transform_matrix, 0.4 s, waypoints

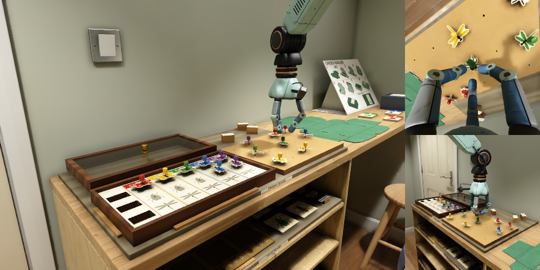R 424 -149 84, -1 1 -100, 86 52 -1, 26, tips 0 -21 147, 18 10 147, -18 11 147. Base. Camera -35 561 291, 74 -62 -27, -65 -76 -3
matrix: -0.517 0.856 -0.010 0.424 0.856 0.517 0.006 -0.149 0.011 -0.006 -1.000 0.084; gripper: 0.026; thumb: 0.000 -0.021 0.147; index: 0.018 0.010 0.147; middle: -0.018 0.011 0.147
base: 0.000 0.000 0.000

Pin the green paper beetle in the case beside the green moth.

matrix: -0.516 0.856 -0.010 0.424 0.856 0.517 0.003 -0.149 0.008 -0.007 -1.000 0.058
